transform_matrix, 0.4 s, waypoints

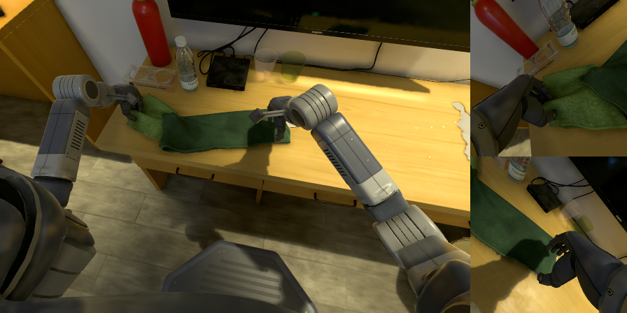R 528 -18 555, 0 -1 -100, 94 35 0, 57, tips 15 11 124, 21 83 126, 4 83 125, -13 84 121, -28 86 110. L 527 423 518, 1 0 -100, -100 -4 -1, 25, tips 15 -26 124, 21 -64 124, 4 -69 124, -13 -65 122, -27 -67 109. Camera 97 13 1104, 49 10 -86, 20 -98 0
right matrix: -0.348 0.938 0.001 0.528 0.938 0.348 -0.005 -0.018 -0.005 -0.001 -1.000 0.555; gripper: 0.057; thumb: 0.015 0.011 0.124; index: 0.021 0.083 0.126; middle: 0.004 0.083 0.125; ring: -0.013 0.084 0.121; little: -0.028 0.086 0.110
left matrix: 0.041 -0.999 0.010 0.527 -0.999 -0.041 -0.002 0.423 0.003 -0.010 -1.000 0.518; gripper: 0.025; thumb: 0.015 -0.026 0.124; index: 0.021 -0.064 0.124; middle: 0.004 -0.069 0.124; ring: -0.013 -0.065 0.122; little: -0.027 -0.067 0.109

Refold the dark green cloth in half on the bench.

right matrix: -0.258 0.966 0.005 0.571 0.966 0.258 -0.005 -0.016 -0.006 0.004 -1.000 0.525
left matrix: 0.041 -0.999 0.003 0.527 -0.999 -0.041 -0.003 0.423 0.003 -0.003 -1.000 0.514; gripper: 0.028; thumb: 0.015 -0.027 0.124; index: 0.020 -0.069 0.125; middle: 0.004 -0.070 0.125; little: -0.027 -0.068 0.109
